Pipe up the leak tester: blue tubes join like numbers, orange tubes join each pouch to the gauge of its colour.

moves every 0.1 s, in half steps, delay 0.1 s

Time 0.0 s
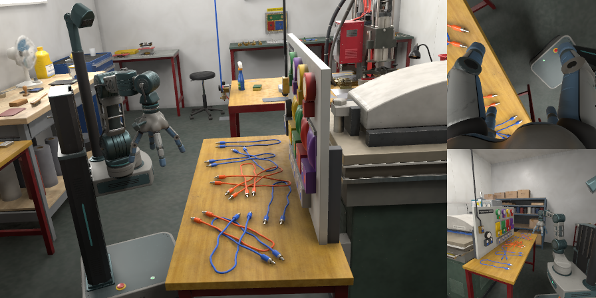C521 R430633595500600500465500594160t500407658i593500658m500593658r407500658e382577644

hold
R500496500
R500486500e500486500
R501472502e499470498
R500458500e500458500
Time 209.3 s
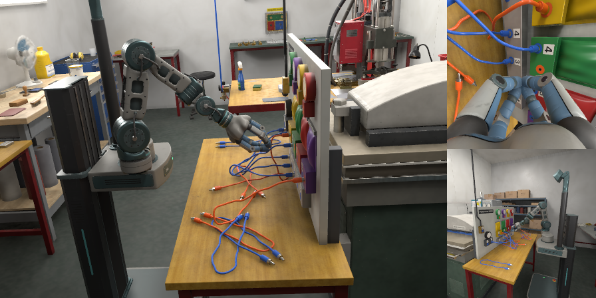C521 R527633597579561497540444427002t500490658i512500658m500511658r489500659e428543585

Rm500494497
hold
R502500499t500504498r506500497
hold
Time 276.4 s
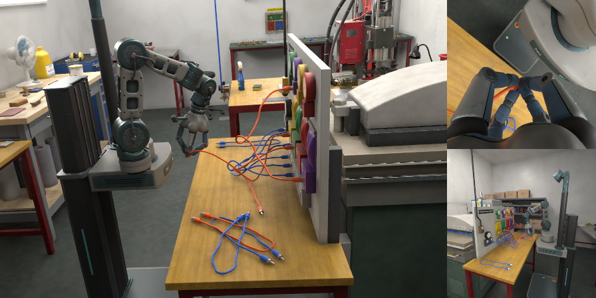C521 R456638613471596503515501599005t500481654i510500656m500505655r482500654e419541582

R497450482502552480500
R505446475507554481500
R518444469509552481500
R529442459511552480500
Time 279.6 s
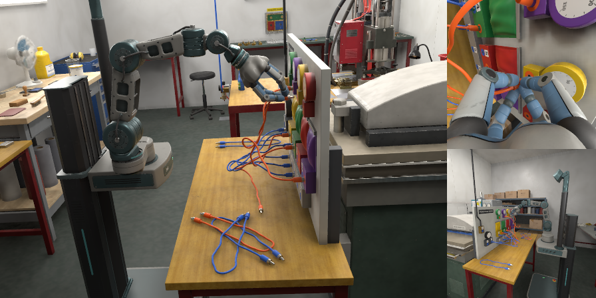C521 R541579570574567497544447427005t500481654i510500656m500505655r482500654e421542577

R502500499499500503500r539499468
R506502498499504504500r539498468
R510502499500504506500r539498468
R510502499r539498468
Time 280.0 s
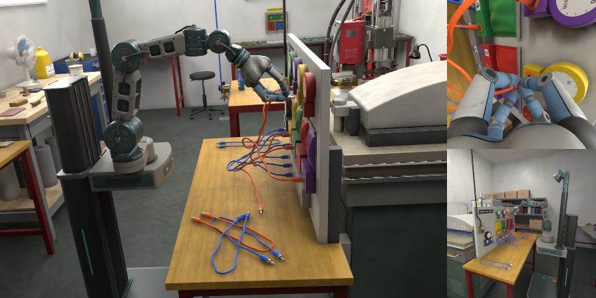C521 R542580569573568496544448427005t500481654i510500656m500505655r482500654e422542577

R512500498r539498468
R510500499r539498468
R511498501t500525484r539498468
R511498501r539498468
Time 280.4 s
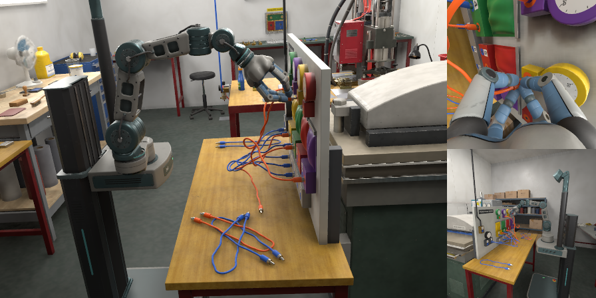C521 R544580569572569495545449427005t500481654i510500656m500505655r482500654e426543577

R512500498r539498468
R514502498r539498468
R516502497r539498468
Rr539498468
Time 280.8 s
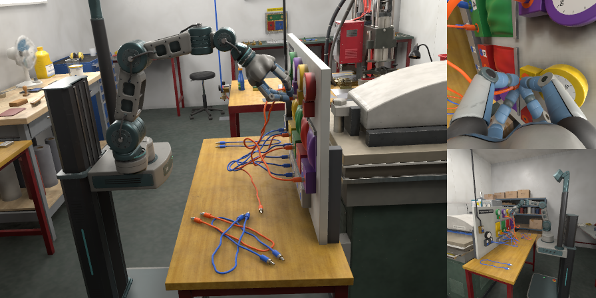C521 R546580569572570496545449427005t500481654i510500656m500505655r482500654e428543577

R508502498499502498500r539498468
R508502498r539498468
Rr539498468
Rr539498468
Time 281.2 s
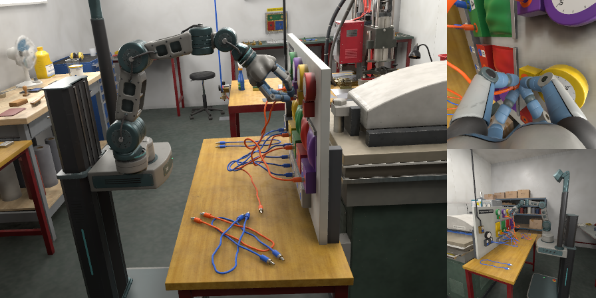C521 R546580569572569495544449426005t500481654i510500656m500505655r482500654e428543578

Rr539498468
Rr539498468
R510500497r539498468
R513500496r539498468
R518502497r539498468
R520504496r539498468
R522504497r539498468
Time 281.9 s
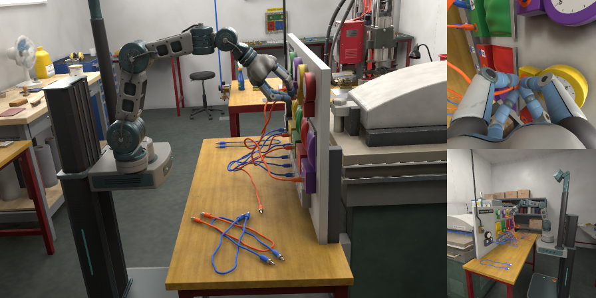C521 R546580569572570495545449426005t500481654i510500656m500505655r482500654e429543578

R524504497t500526483r539500469
R527504498499500498500
R527506498
R527506498
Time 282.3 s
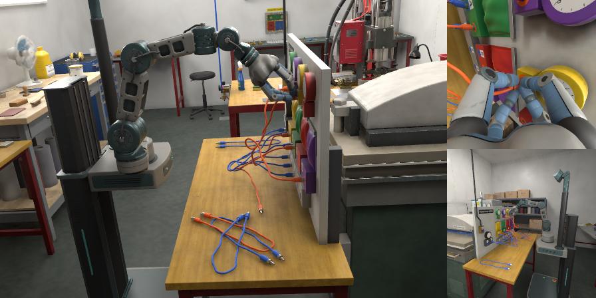C521 R548580569571570495545449426005t500481654i510500656m500505655r482500654e430543578

R529506497
hold
hold
hold
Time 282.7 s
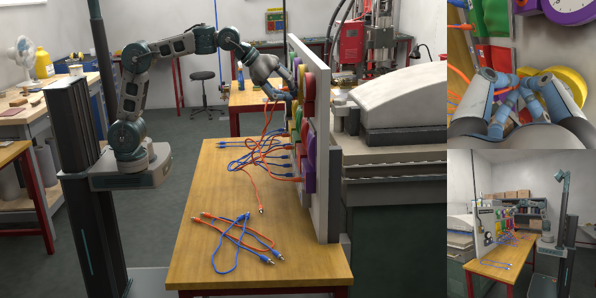C521 R548579569571570495545449426004t500483653i510500656m500505655r484500653e431544578

hold
hold
R514506498
R504502499
R497500499
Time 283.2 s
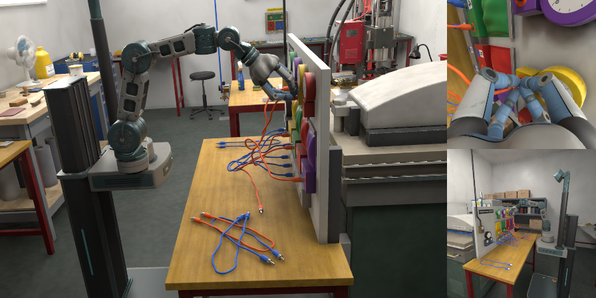C521 R548579569572570495545449427004t500483653i510500656m500505655r484500653e431544578

R494500500
hold
hold
hold
R498498501
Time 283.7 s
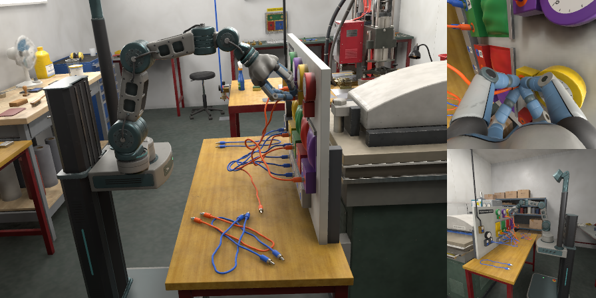C521 R548579569572569495544448427003t500483653i510500656m500505655r484500653e429543578

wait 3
R498498501
hold
Ri458500460
Ri459500460m500461461
Rt500524485m500462461r536500471
Rt500521488i464500467m500467468r533500476
Rt500511496i484500486m500487487r518500491
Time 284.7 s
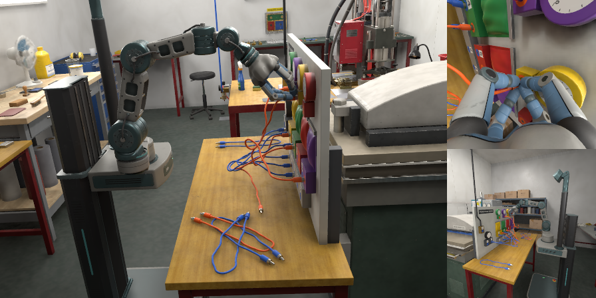C521 R548579569572569495544449427003t500483653i510500656m500505655r484500653e429543578

R489498499t500494503i512500499m500517500r496500502
R475498501t500491504i519500502m500531508r489500504
R448498502501504504500t500489504r486500504
R423498503503506503500i510500503m500518506r488500504
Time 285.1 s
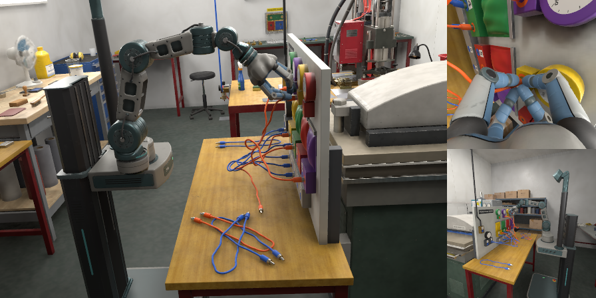C521 R546579569572569495544448427012t500479655i518500655m500510651r482500655e427543578

R406496506503508503500t500490501i512500501m500514502r487500502
R391496507504510505500t500493500i508500500r492500500
R385498507504510507500m500507500r495500499
R382500505503512510500i502500500
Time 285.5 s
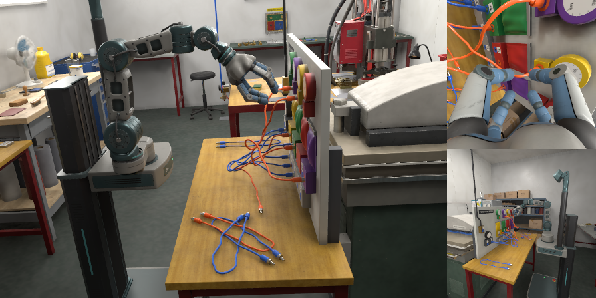C521 R527578570571570492541451423047t500467658i534500658m500533658r467500658e409541579

R384512505503516510500
R388528503505520511500e416508486
R399550500506526513500i499500500m500499500e436508482
R411572496507534515500e461506481
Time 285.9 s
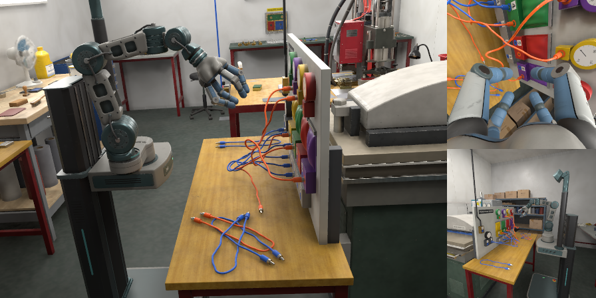C521 R503581571566574486534455418051t500465658i536500658m500536657r465500657e389542577

R433592494507538515500
R453604491504542513500
R472612490504542511500
R486616490501542510500
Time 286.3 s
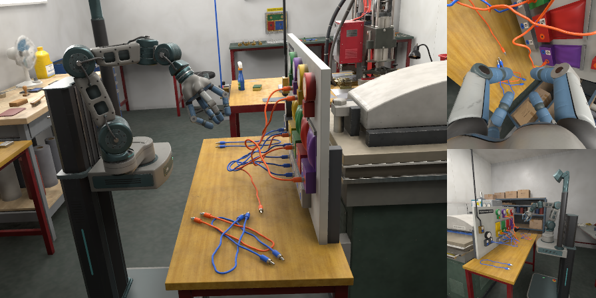C521 R487599569554580474514461409051t500465658i535500658m500535657r465500657e384543574

R494618487500542508500
R503618489498542507500
R509616489497546505500
R517614488495548504500
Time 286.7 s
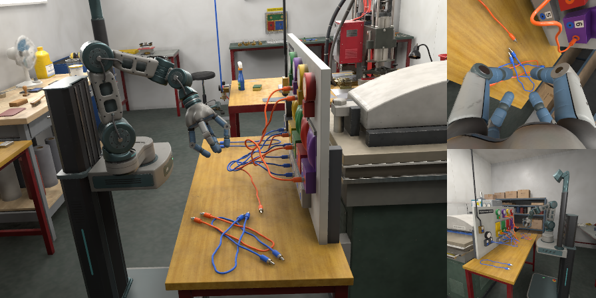C521 R485624566539583460488461409051t500465658i535500658m500535657r465500657e400541578

R526606488492548500500
R534598489489550497500e642546567
R544584493486548496500
R551568495486546494500
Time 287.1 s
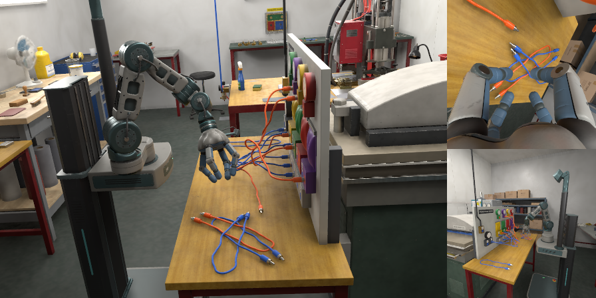C521 R490646563520580444457456421051t500465658i535500658m500535657r465500657e429546590

R555550495486540494500
R551534497487532493500
R542520500489522493500
R530510501492516494500
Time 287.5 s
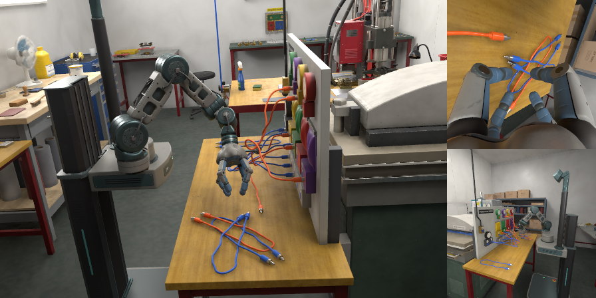C521 R500658561504573432435451442051t500465658i535500658m500535657r465500657e453559600

R517504501495508497500
hold
R502500499
hold
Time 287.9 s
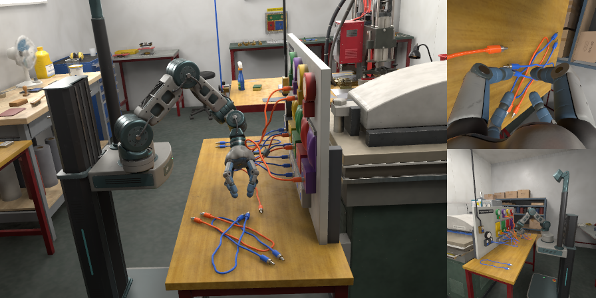C521 R504659561501571429430450449051t500465658i535500658m500535657r465500657e460564603

Rt500502499i498500499m500499500
R508500500t500505499i494500498m500495499r505500499
R521502502498502501500t500514495i480500492m500481493r519500493
R541504504t500505499i492500498m500492498r508500498
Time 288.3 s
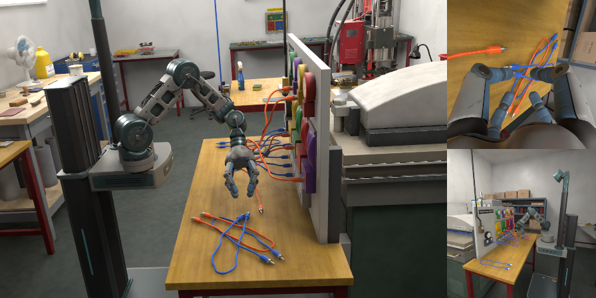C521 R505659561501571429430450449048t500467657i534500657m500534657r466500657e460564603

R558508505t500513494i479500491m500479491r521500491
R560518504498502501500t500493503i509500504m500509504r492500504
R549534504m500510504
R532544503r486500506
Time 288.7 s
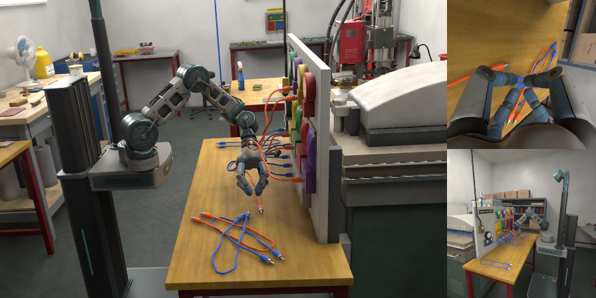C521 R515661562499570428429449451020t500478653i517500651m500517652r482500652e470569605

R513548500
R502540499
R500528500
R501516502
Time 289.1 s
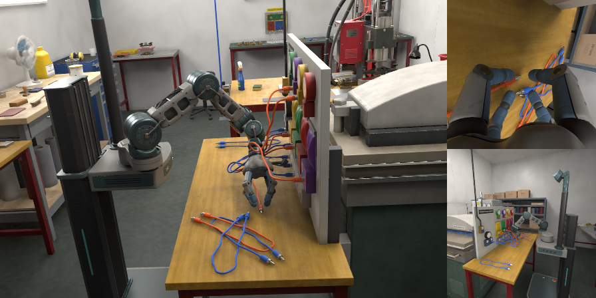C521 R519670562499569428429449452044t500468658i531500657m500531657r469500657e476576607

hold
hold
R498504501500496500500
R499506503500492500500t500505500i496500500m500495500r505500500
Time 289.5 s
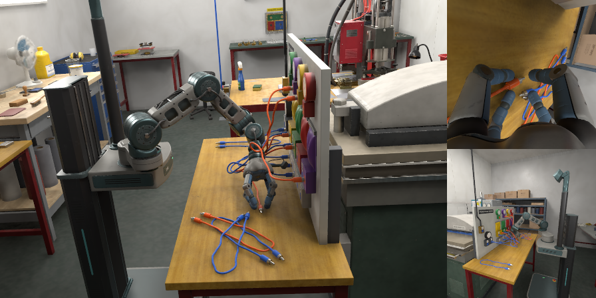C521 R519672562499569428429449452043t500469657i531500657m500531657r469500657e477577607

R499508503
R500508500500496500500
R499508498t500504500i496500500m500495500r504500500
R497510499t500503501i496500500m500495500r503500501
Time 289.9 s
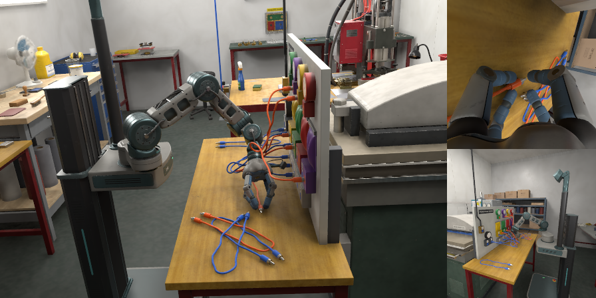C521 R519673563502569428431449449033t500475657i528500657m500527657r475500657e476577607

R497510499t500503501i496500500r503500501
R499508498t500497501i496500500m500495500r497500501
Ri496500500m500495500
Ri496500500m500495500
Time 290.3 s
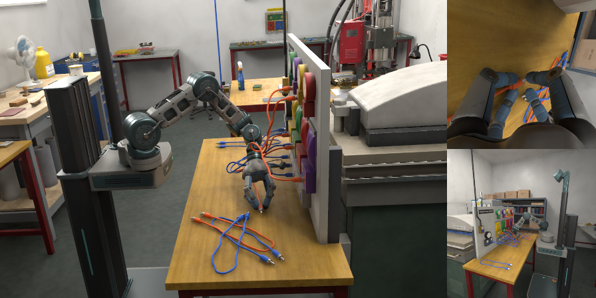C521 R519673563503569428431449449024t500478657i523500657m500521657r478500657e476578607

Ri496500500m500495500
Ri496500500m500495500
Ri496500500m500495500
Ri496500500m500495500
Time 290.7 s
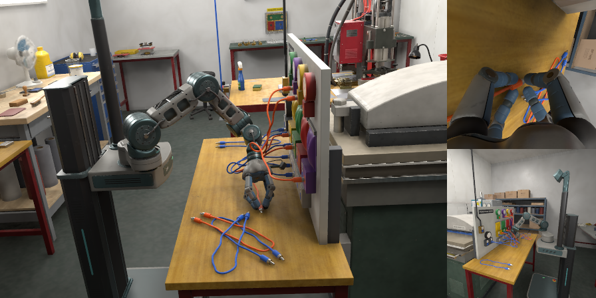C521 R519674563503569428431449449019t500478656i519500657m500517657r478500656e476578607

Ri496500500m500495500
Ri496500500m500495500
R499506498i496500500m500495500
R499504498i496500500m500495500
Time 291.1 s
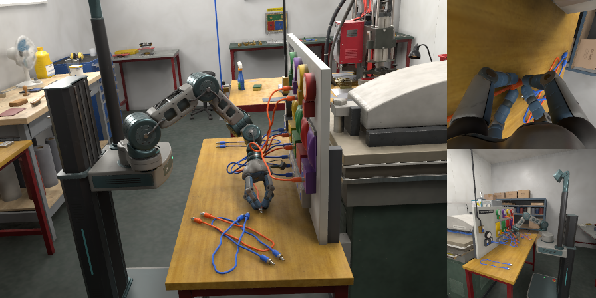C521 R519674563503569428431449449013t500478656i514500657m500510658r478500656e476578607

Ri495500500
Rt500498501i499500499m500498499
Rt500510495i481500488m500480487r516500492
Rt500522487i465500472m500464470r533500479
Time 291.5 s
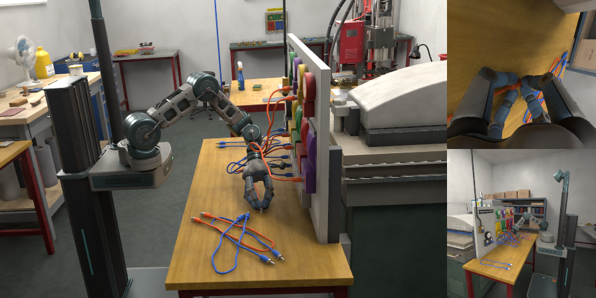C521 R519674563503569428431449449012t500478656i513500658m500509658r478500656e476578607

R499502498t500530480i455500459m500455456r544500466
Ri457500460r541500468
Rt500523486i462500468m500463467r534500475
Rt500518491i468500476m500469475r528500482
